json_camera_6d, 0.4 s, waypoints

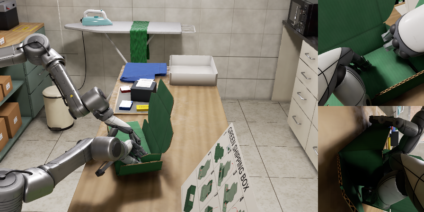R -59 214 1281, 69 56 46, -24 -43 87, 0, tips 17 42 134, 25 55 135, 6 56 134, -12 55 130. L -148 180 1366, -6 98 17, -97 -2 -23, 104, tips 9 7 133, 25 -112 135, 7 -113 135, -11 -113 131. Base. Camera 792, 1 -90 -44
{"right": {"position": [-0.059, 0.214, 1.281], "rotation": [-0.684, 0.711, 0.162, -0.236, -0.426, 0.874], "gripper": 0.000, "thumb": [0.017, 0.042, 0.134], "index": [0.025, 0.055, 0.135], "middle": [0.006, 0.056, 0.134], "ring": [-0.012, 0.055, 0.130]}, "left": {"position": [-0.148, 0.180, 1.366], "rotation": [0.220, 0.177, -0.959, -0.974, -0.019, -0.226], "gripper": 0.104, "thumb": [0.009, 0.007, 0.133], "index": [0.025, -0.112, 0.135], "middle": [0.007, -0.113, 0.135], "ring": [-0.011, -0.113, 0.131]}, "base": [0.000, 0.000, 0.000]}

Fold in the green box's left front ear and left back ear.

{"right": {"position": [-0.059, 0.225, 1.284], "rotation": [-0.689, 0.706, 0.162, -0.234, -0.429, 0.872], "gripper": 0.001, "thumb": [0.022, 0.077, 0.116], "index": [0.020, 0.037, 0.126], "middle": [0.006, 0.050, 0.132], "ring": [-0.011, 0.052, 0.129]}, "left": {"position": [-0.151, 0.196, 1.377], "rotation": [0.240, 0.168, -0.956, -0.963, -0.085, -0.256], "gripper": 0.101, "thumb": [0.009, 0.007, 0.134], "index": [0.025, -0.112, 0.135], "middle": [0.004, -0.110, 0.137], "ring": [-0.017, -0.122, 0.129]}, "base": [0.000, 0.000, 0.000]}
